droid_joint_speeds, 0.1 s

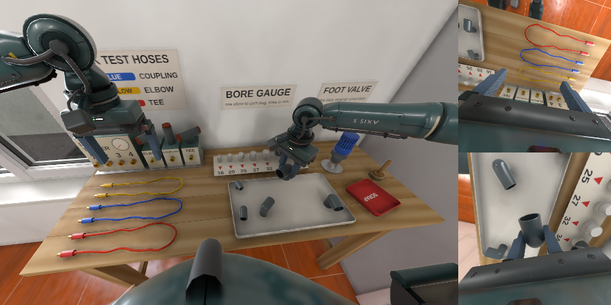R joints 102 53 -107 109 -85 81 -63, 436 -239 99, -1 0 -100, 89 46 -1, 35. L joints 110 49 -88 113 -71 100 -114, 392 187 247, 0 0 -100, 0 100 0, 110. Torso joints 345. Base. Camera 113 -9 481, 75 -8 -66, -11 -99 0

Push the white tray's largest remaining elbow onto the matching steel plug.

[-0.06, -0.60, 0.04, -1.07, 0.17, 0.02, -2.48, 0.80, 0.01, -0.01, 0.01, -0.01, 0.01, 0.01, 0.00, 0.00, -0.008, 0.000, 0.000, 0.00]
